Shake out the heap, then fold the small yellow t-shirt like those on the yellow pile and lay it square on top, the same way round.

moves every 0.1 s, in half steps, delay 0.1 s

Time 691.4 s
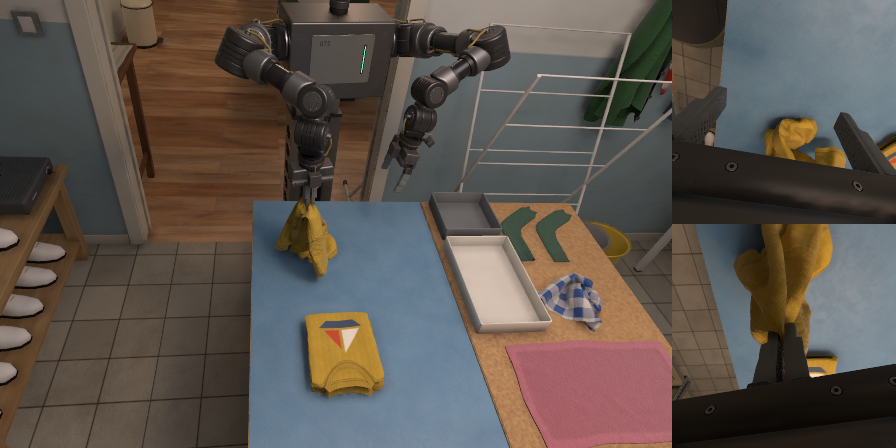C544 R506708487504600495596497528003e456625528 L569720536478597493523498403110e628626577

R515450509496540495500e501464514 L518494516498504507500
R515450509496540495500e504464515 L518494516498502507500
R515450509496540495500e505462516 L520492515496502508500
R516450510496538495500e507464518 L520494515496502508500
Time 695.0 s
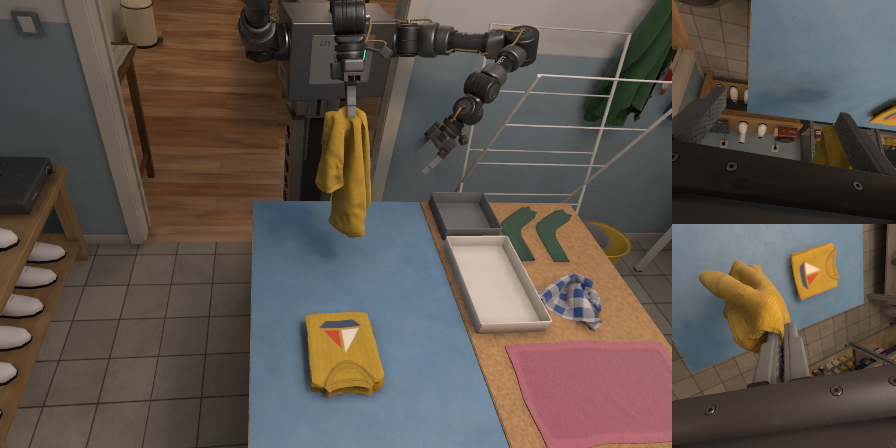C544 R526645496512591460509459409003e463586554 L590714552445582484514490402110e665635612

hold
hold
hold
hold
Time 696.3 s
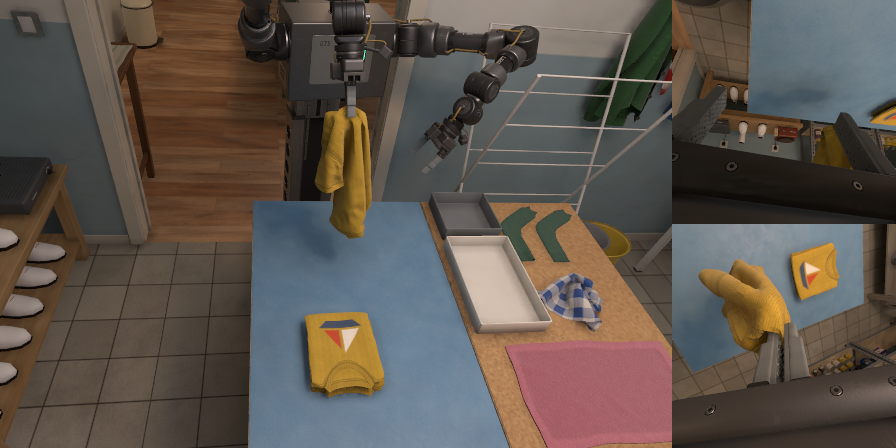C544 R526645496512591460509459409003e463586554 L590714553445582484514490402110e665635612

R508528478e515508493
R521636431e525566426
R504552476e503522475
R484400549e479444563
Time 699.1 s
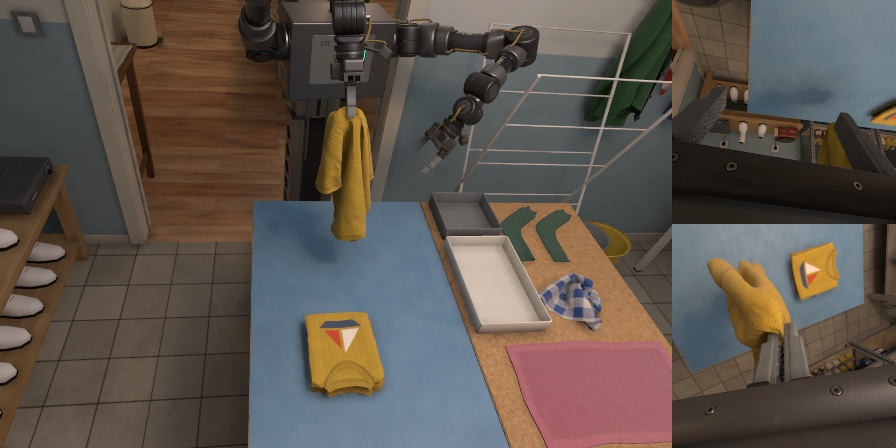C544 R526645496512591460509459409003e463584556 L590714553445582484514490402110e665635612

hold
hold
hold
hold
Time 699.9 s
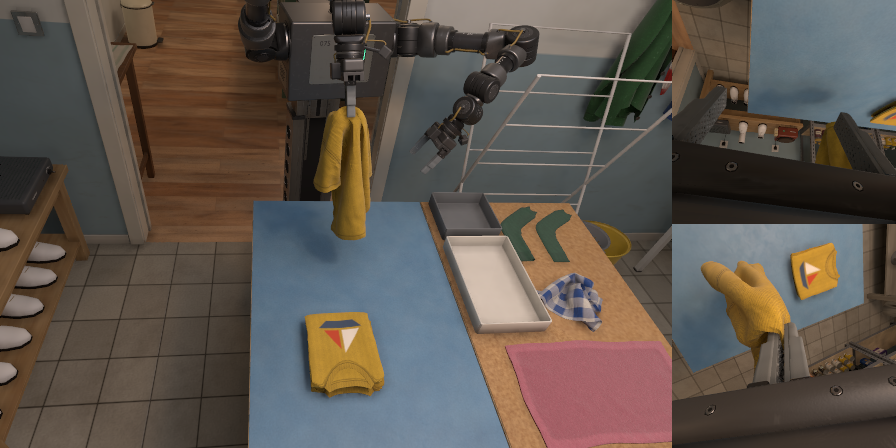C544 R526645496512591460509459409003e463584556 L590714553445582484514490402110e665635612

hold
hold
hold
hold
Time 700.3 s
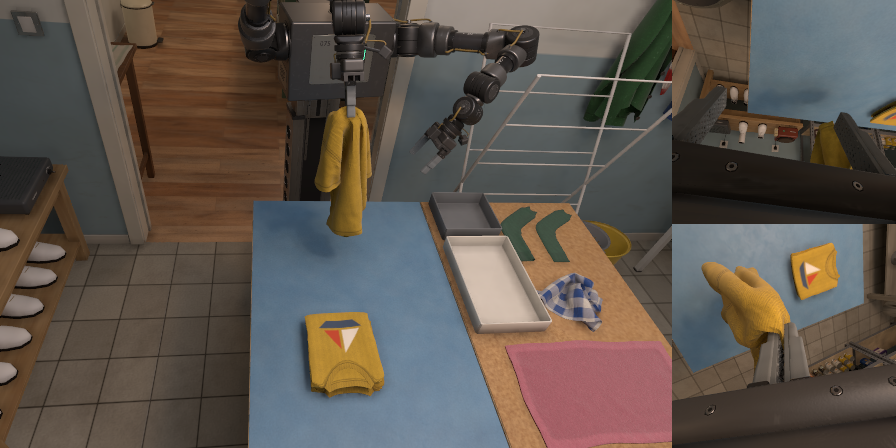C544 R526645496512591460509459409003e463584556 L590714553445582484514490402110e665635612

hold
hold
hold
hold
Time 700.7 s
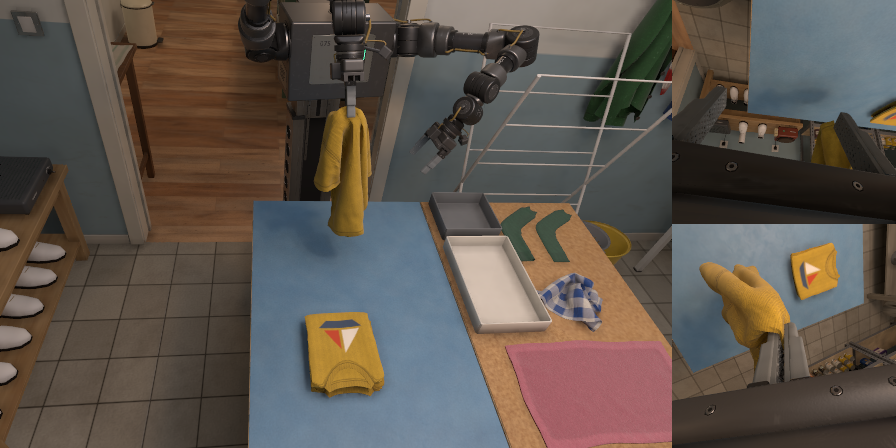C544 R526645496512591460509459409003e463584556 L590714553445582484514490402110e665635612

hold
hold
hold
hold
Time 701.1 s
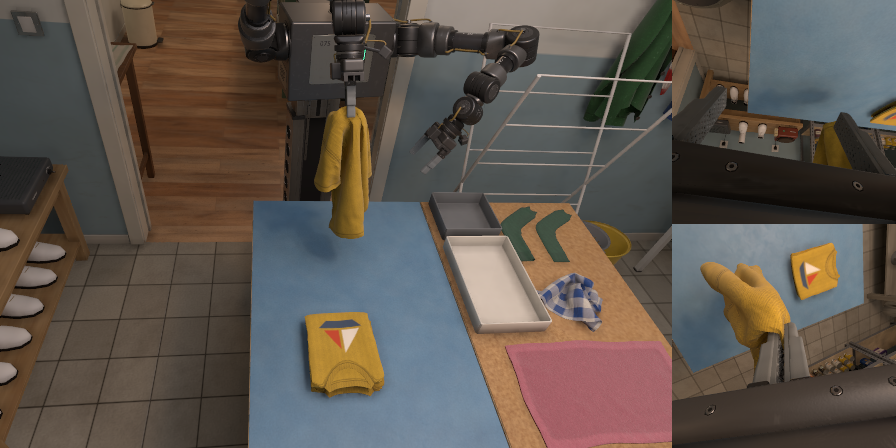C544 R526645496512591460509459409003e463584556 L590714553445582484514490402110e665635612

hold
hold
hold
hold
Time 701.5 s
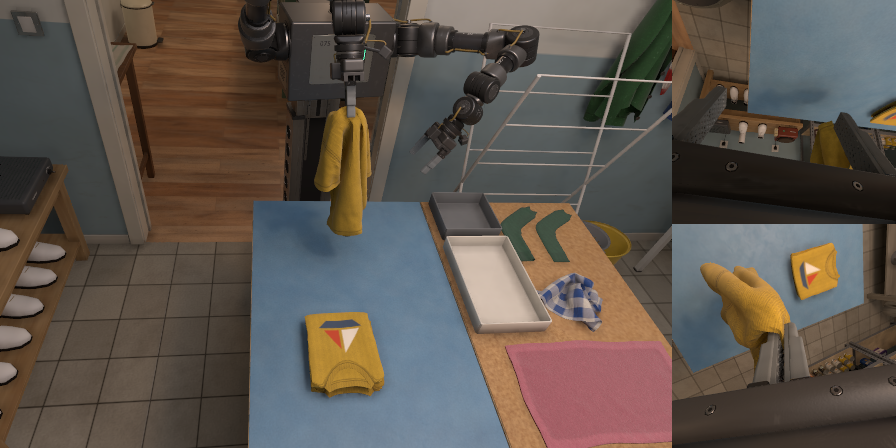C544 R526645496512591460509459409003e463584556 L590714553445582484514490402110e665635612

hold
hold
hold
hold
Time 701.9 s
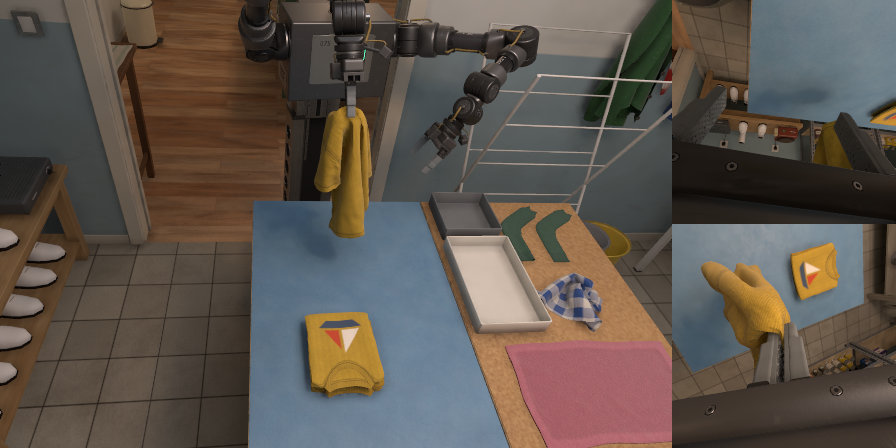C544 R526645496512591460509459409003e463584556 L590714553445582484514490402110e665635612

hold
hold
hold
hold
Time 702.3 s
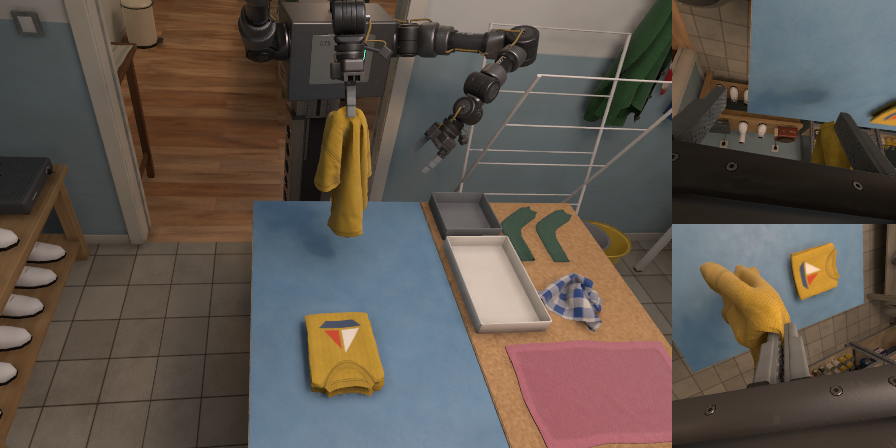C544 R526645496512591460509459409003e463584556 L590714553445582484514490402110e665635612

R503502516504502502500
R505504535507502502500
R510508559514500504500
R511510576517500505500
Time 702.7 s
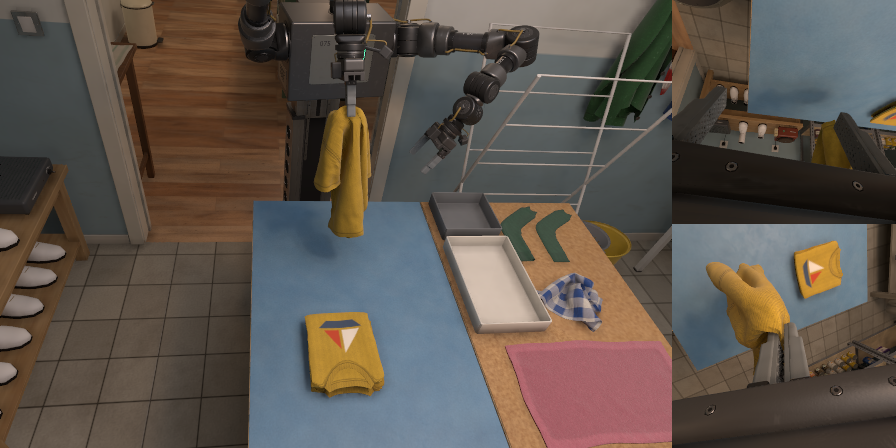C544 R526645499511592462509461408003e464583557 L590714552445582484514490402110e665635612

R511516584521500506500
R511520584521500506500e512488518
R512524581521500506500e513484523
R512526578519500505500e511488517
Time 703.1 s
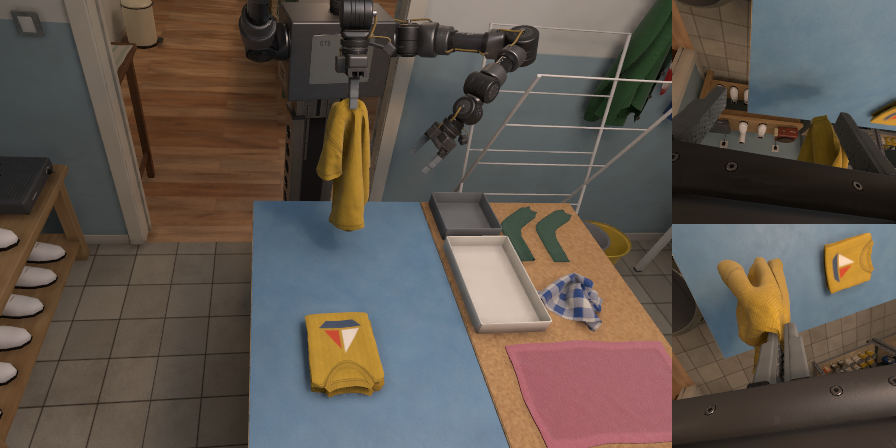C544 R528648513508596473510472404003e466582559 L590714553445582484514490402110e665635612

R512528578519500505500
R510532579519500505500
R512538581519500505500
R512544581519500505500
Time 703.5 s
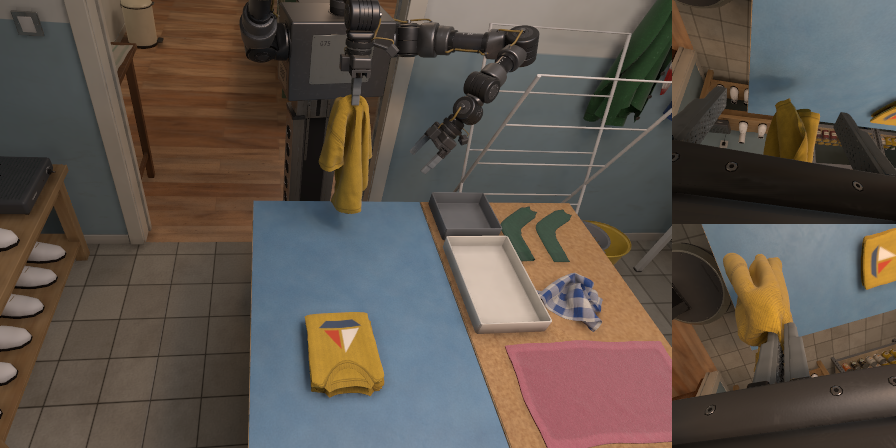C544 R531654528504599485511484402003e467581561 L590714553445582484514490402110e665635612

R510550572518500506500
R508554558517500505500
R505560535514500504500
R502564509e508530468
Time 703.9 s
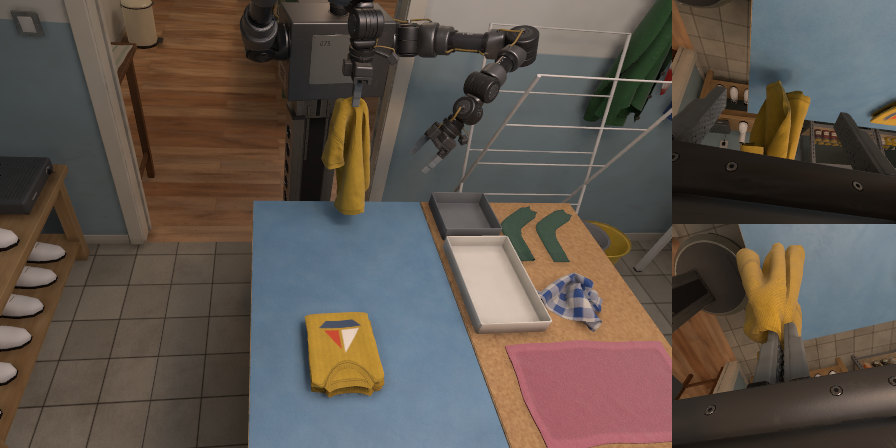C544 R533663542501600496511496401003e469585556 L590714553445582484514490402110e665635612

R500570490e509534467
R501574479502500499500
R501578476
R501578473
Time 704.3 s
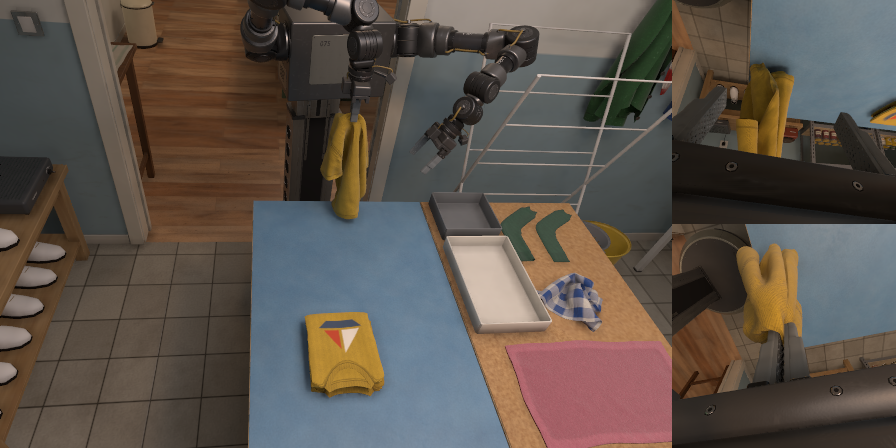C544 R533676542500600500511500401003e471592549 L590714553445582484514490402110e665635612

R501578473
R503574472
R503572472
R503572472
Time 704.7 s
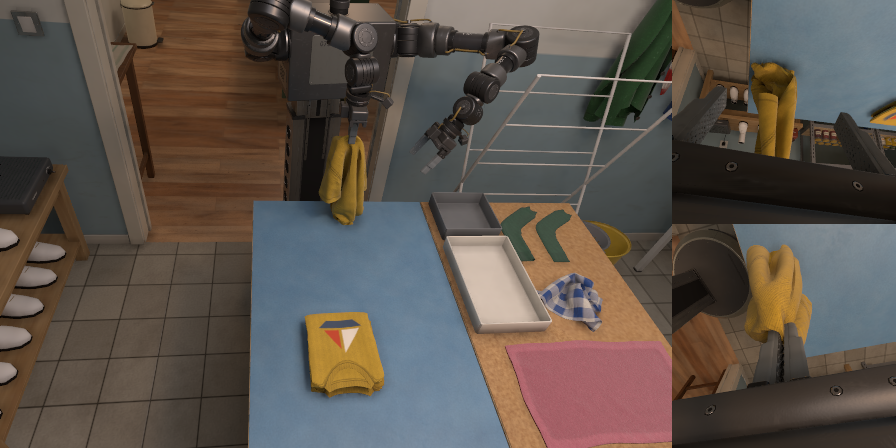C544 R533692537500600500511500401003e474601542 L590714553445582484514490402110e665635612

R502574470
R502572467
R503570466
R503570466
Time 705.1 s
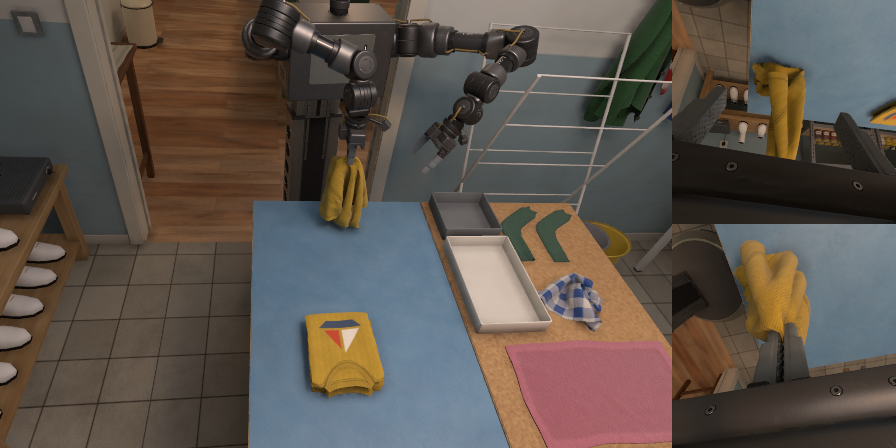C544 R534706531500600500511500401003e477611536 L590714553445582484514490402110e665635612

R503570466
R503570466
R504568463497500500500e517546486
R502568462e517542489
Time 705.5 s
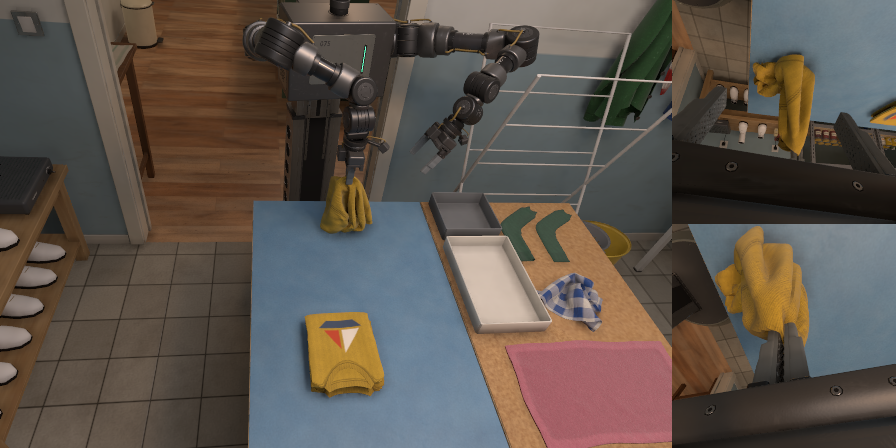C544 R535720524500600500511500401003e480622532 L590714553445582484514490402110e665635612

R504568461496500498500
R504568461496500498500
R504568461496500498500
R504566458496500498500
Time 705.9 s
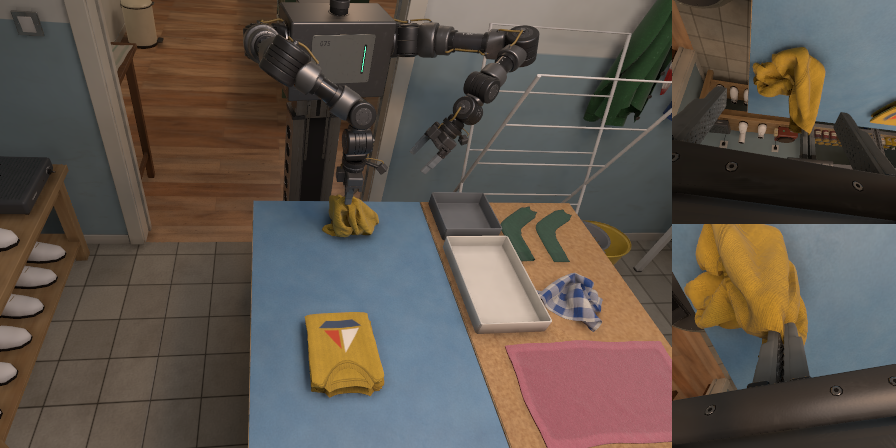C544 R536733517500600498511498401003e483631530 L590714553445582484514490402110e665635612

R506566457496500498500
R505564455494500499500e508568491
R505562455493500498500e506572492
R504562451490500498500
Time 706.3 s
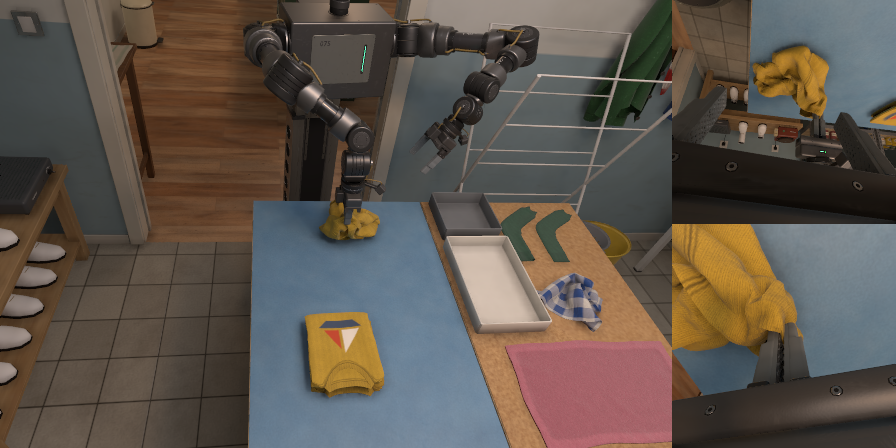C544 R536746508501600496511495401003e486643528 L590714553445582484514490402110e665635612

R505560447489500496500
R507558448489500496500
R506546457492500496500
R505534468493500498500e507542502
